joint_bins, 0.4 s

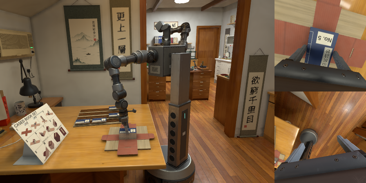R joints -14 139 20 109 -70 43 132, 416 -452 579, 0 0 -100, 0 -100 0, 110. L joints 9 90 -119 95 12 2 -44, -56 616 74, -13 -13 -98, -74 68 1, 88. Torso joints 858. Base. Camera -1046 1444 706, 70 -67 -25, -69 -72 -2

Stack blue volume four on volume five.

128 128 128 128 128 128 128 255 129 134 130 136 125 127 125 228 128 128 128 128
